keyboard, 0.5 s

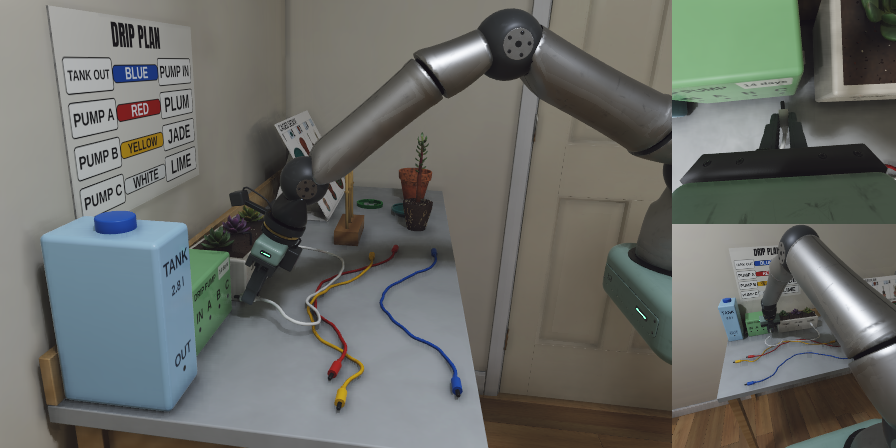R -137 386 810, -41 91 7, 16 0 99, 12. Base. Camera 435, 1 30 95, 100 -2 0

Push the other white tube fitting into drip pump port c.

> a8 f1 w2 j1 x12
